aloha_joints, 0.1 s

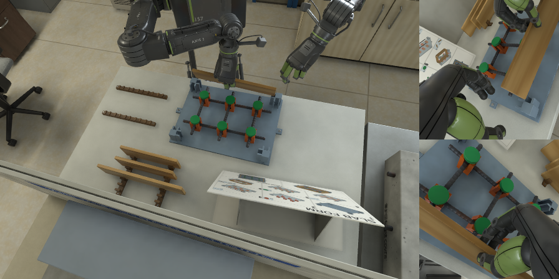R joints 99 8 -89 108 87 -98 121, 350 50 138, -36 13 -93, 85 -36 -38, 7, tips 15 33 125, 24 56 125, 6 55 125, -10 43 56, -22 42 51. L joints 66 72 -45 116 104 -77 -18, 405 255 192, 1 0 -100, -49 87 0, 49, tips 15 -15 124, 24 -79 125, 6 -78 125, -10 -40 66, -22 -40 60. Torso joints 350. Base. Camera 976 -29 916, -45 -4 -89, 10 99 -9
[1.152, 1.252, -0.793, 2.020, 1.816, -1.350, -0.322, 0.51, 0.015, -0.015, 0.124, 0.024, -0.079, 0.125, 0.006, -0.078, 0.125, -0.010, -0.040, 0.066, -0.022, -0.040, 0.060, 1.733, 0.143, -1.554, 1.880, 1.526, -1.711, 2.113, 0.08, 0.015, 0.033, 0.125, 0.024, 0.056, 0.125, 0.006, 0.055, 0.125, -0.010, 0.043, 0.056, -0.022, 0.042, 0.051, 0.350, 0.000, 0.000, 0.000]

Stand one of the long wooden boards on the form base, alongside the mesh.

[1.152, 1.251, -0.793, 2.020, 1.815, -1.351, -0.321, 0.51, 0.015, -0.014, 0.124, 0.024, -0.079, 0.125, 0.006, -0.079, 0.125, -0.010, -0.041, 0.066, -0.022, -0.040, 0.059, 1.706, 0.161, -1.552, 1.868, 1.521, -1.683, 2.052, 0.00, 0.016, 0.048, 0.120, 0.022, 0.050, 0.123, 0.005, 0.047, 0.121, -0.010, 0.043, 0.055, -0.022, 0.042, 0.051, 0.350, 0.000, 0.000, 0.000]
